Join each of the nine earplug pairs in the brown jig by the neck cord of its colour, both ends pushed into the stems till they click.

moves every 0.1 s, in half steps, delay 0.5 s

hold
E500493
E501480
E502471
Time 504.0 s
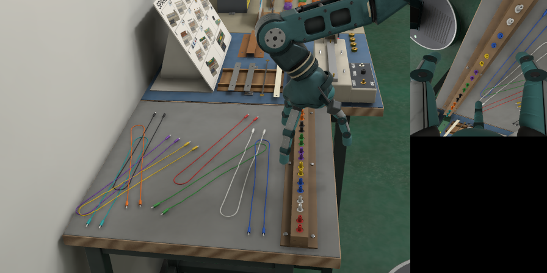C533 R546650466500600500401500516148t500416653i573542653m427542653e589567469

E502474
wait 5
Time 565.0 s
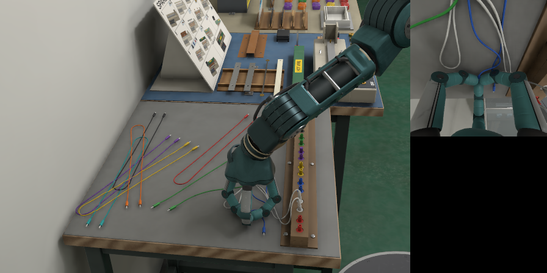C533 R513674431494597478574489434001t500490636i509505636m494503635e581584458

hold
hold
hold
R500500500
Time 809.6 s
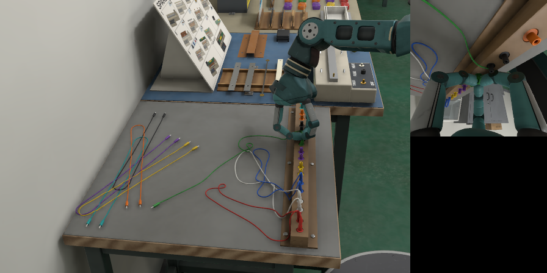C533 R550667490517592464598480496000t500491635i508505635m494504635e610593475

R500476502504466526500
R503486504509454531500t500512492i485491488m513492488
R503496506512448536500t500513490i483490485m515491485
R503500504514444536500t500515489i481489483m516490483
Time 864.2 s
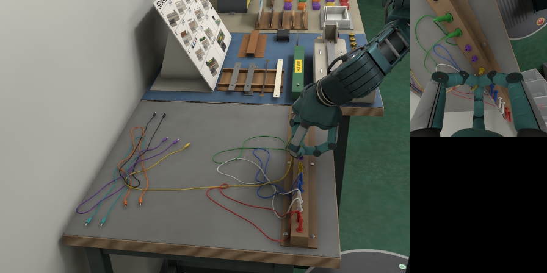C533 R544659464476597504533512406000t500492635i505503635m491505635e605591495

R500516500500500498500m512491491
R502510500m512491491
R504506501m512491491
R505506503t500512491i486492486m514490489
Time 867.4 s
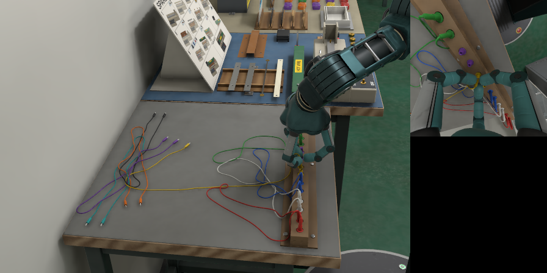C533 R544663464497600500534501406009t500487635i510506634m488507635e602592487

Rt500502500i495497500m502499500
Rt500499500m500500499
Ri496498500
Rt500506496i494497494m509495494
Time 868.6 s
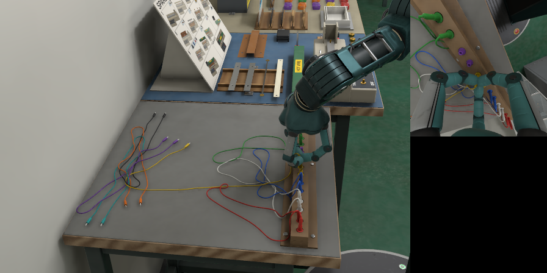C533 R544663464500600500534500406001t500490636i504503635m491505636e602592487

R505520503
R507520503
R507518503m519489484
hold
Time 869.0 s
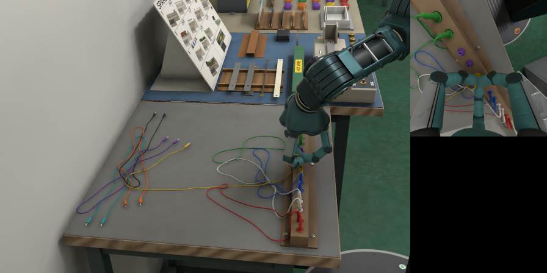C533 R544664464499600499534500406001t500490635i505503634m491505636e601592487

hold
R505516503
Rt500512492i486492487m517490486
Rt500510494i489494490m514492489
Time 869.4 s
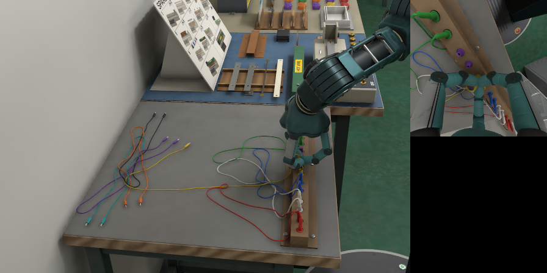C533 R544665464499600499534500406000t500491634i504502634m492505634e602592487

Rt500508496i491495492m512493492
Rt500507497i493496494m511494494
Rt500506498i494496495m510494495
R505510505i495497496m509495495
R505504505t500505498m508495496
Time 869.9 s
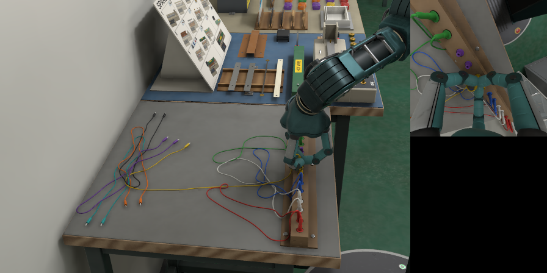C533 R544665464499600499534500406000t500491634i504502634m492505634e602592487

R505494503t500505499i496498497
R505482503m508496496
R502470502t500504498i497498497m507496496
R500466500t500503498i498499498m505497497
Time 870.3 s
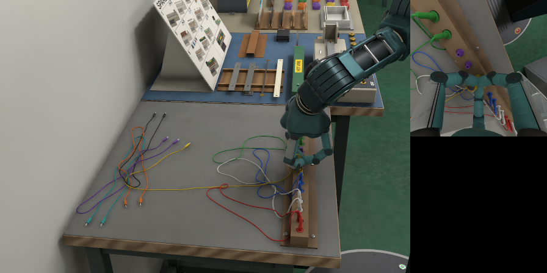C533 R544665464499600499534500406000t500491634i504502634m491505634e602592487

R500478500
hold
Rt500504498i499499498
hold
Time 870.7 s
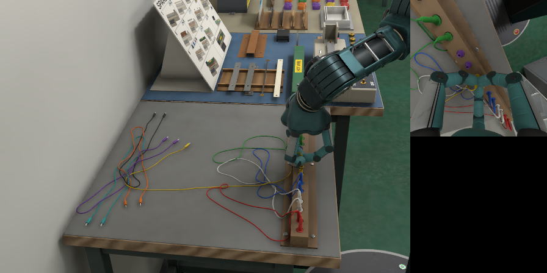C533 R545664464500600500534500406000t500491635i504502635m491505635e602592488

hold
hold
hold
hold
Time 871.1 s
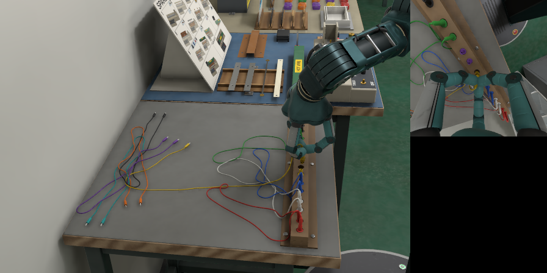C533 R545658464500600500534500406000t500490635i504503635m491505636e603592488

R497506494
R496510490
R497512494
R500514498
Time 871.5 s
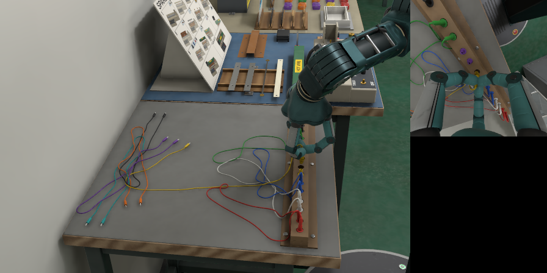C533 R545658464500600500534500406001t500490636i505503635m491505636e603592488

R500512500
R500512500
R500512502
R498510502
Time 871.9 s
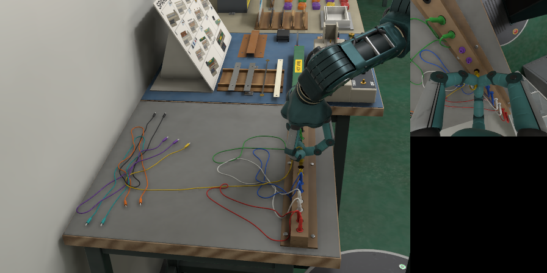C533 R545659463500600500534500406001t500490636i505503635m491505636e602592487

R500510502
R500508500
R500506500
hold
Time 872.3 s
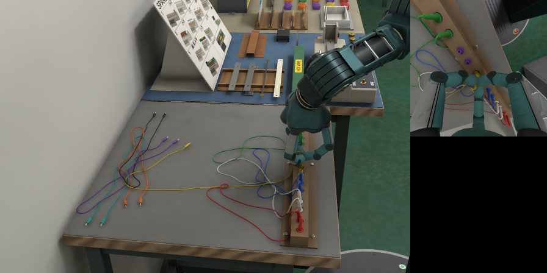C533 R545662463500600500534500406001t500490636i505503635m491505636e601592487

Ri497498498m506496496
Rt500505497i496498497m507496495
Rt500506496i495497496m509495494
R500504502501500508500t500511492i489494490m515491488
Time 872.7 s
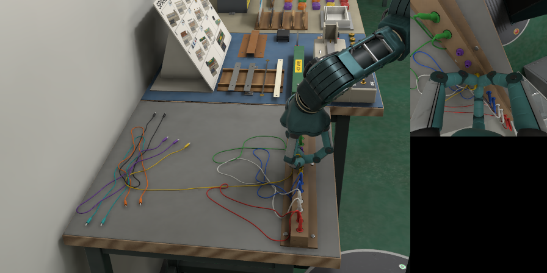C533 R544664463500600500534500406001t500490635i505503635m491505636e601592487

R503504504503498518500t500515489i484491484m519489482
R505502503506498523500
R502502502507500527500m519489483
R502502500505500528500t500513490i486492485m518489484
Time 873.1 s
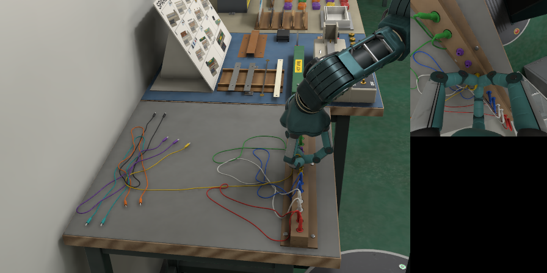C533 R544664463500600500534500406000t500490635i505503634m491505636e601592487

R502502500504500526500t500511493i489494489m515491488
R502504502504500526500t500512492i487493487m517490486
R500506502504500524500t500514490i485492485m518489484
R500508500503500516500i485491484m519489483
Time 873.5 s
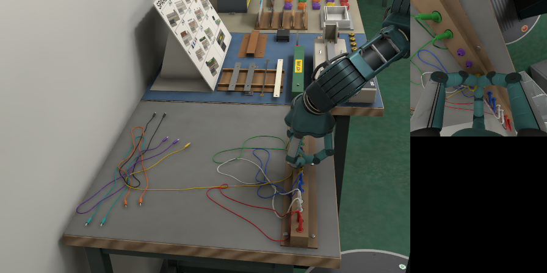C533 R544664464489599502534506406000t500491634i504502634m491505635e603592490

R500508500
R500510500500500502500
R500512502
R500512502
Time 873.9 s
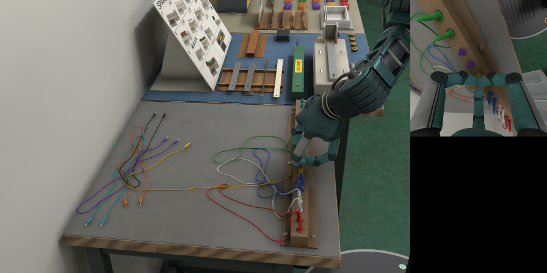C533 R544664464468595506532516407000t500491634i504502634m491505635e603591496

R500514502
hold
hold
R500512502498500488500
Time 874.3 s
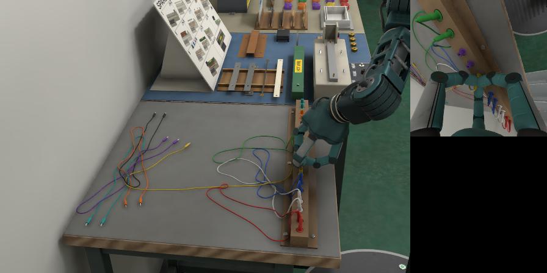C533 R544665464461592507530520407000t500491634i504502634m491505635e602591497

R500510502497500480500
R499510504498500478500
R499510504498500476500
R498512502496500478500
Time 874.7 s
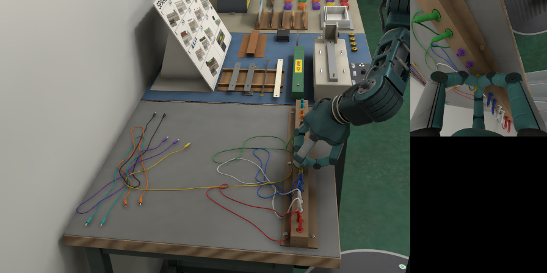C533 R544665464460591507530520407000t500491634i504502634m491505635e602591497

R498512502497500484500
R498512502499500494500
R500514502500500502500
R502516502501500504500
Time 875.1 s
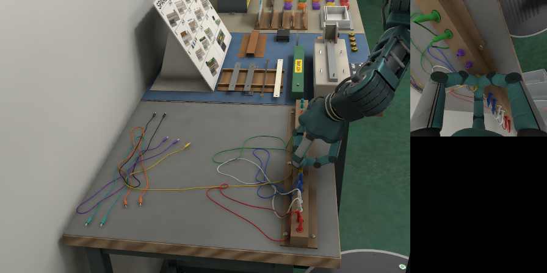C533 R544665464469595505532515407000t500491634i504502634m491505635e603591495

R502516502503500504500
hold
hold
R500510500t500511494i488493489m515491489
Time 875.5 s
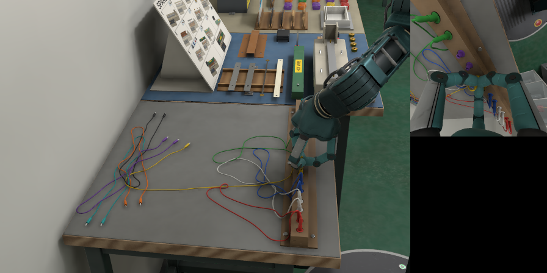C533 R544666464479598503533510406000t500491634i504502634m491505634e604591493

R500504500t500504498i496497497m506497497
R500502500t500499500i501500500m501500500
R498502500499500496500t500498500m499500500
R498498500497500484500i502501500m499501500
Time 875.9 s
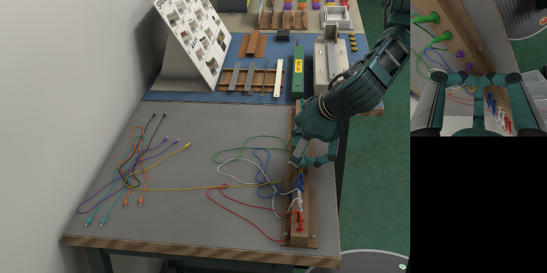C533 R545666464475597504532513406000t500491634i504502634m491505634e603591494

R496492501496500474500t500498500i503501500m498501500
R492488501495500468500
R492488499495500470500t500498499m499501499
R494494499497500482500t500499499
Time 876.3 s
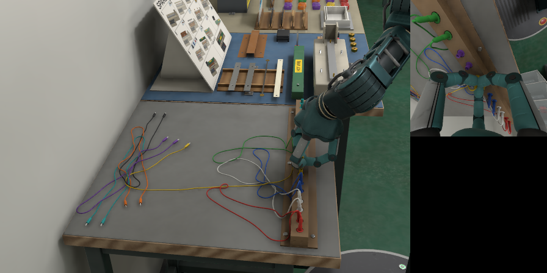C533 R545665464475597505533513406000t500490635i504502634m491505635e603591494

Rt500499500i504502500m500500501
Rt500500501i505503501m500500501
R502498500500500500500t500501503i499500503m500500502
Rt500503502i498499502m503498501
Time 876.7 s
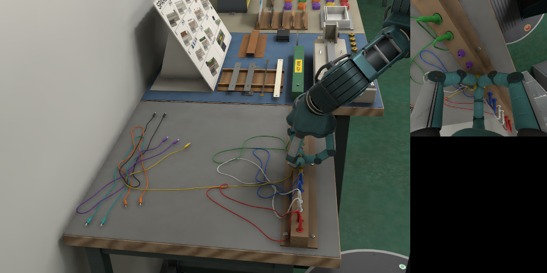C533 R544664464492600502534504406005t500487635i506504634m489506635e603592489

R500500500t500504501i497498501
Rt500505500i495497500m504498500
Rt500502498i497498497m503498497
Rt500506494i491495491m510494491
